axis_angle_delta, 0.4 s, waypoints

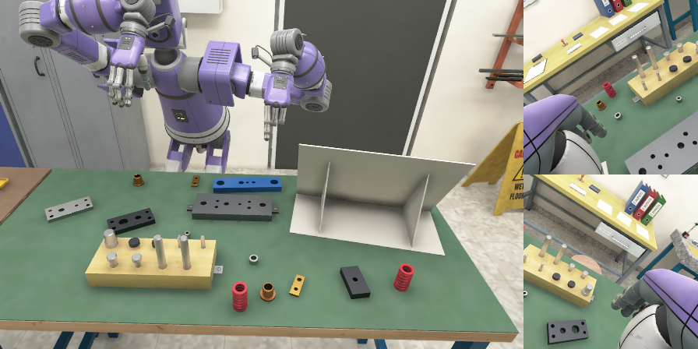R 417 54 305, 0 0 -100, 100 0 0, 96, tips 15 -12 123, 21 106 124, 4 106 125, -13 107 122. L 362 390 225, -1 -10 -100, -100 -10 2, 72, tips 15 12 123, 15 -105 124, 6 -44 75, -10 -40 66. Base. Camera 1212 513 632, -83 -13 -55, -18 98 3

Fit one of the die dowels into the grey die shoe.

right position: 0.0 0.0 0.0
left position: 6.0 -3.7 -3.2; rotation: -0.40 -0.04 -0.91 2.4; gripper: 7.2; thumb: 0.0 0.0 0.0; index: 0.0 0.0 0.0; middle: 0.0 0.1 0.0; ring: 0.0 0.0 0.0
